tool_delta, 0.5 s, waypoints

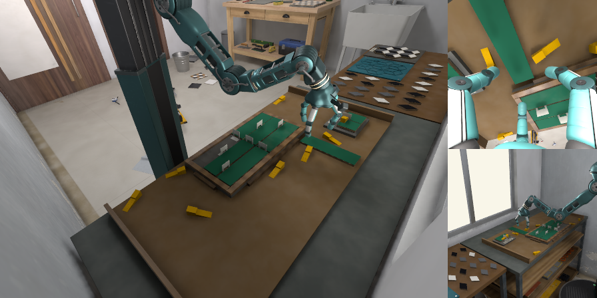R 291 472 671, 0 100 1, -99 0 13, 90, tips 0 -54 152, 46 27 152, -46 27 153. Base. Camera 563, -4 64 77, 100 7 0

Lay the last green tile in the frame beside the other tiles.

R524437506501501514501t500500500i501500500m500500500 B500500500
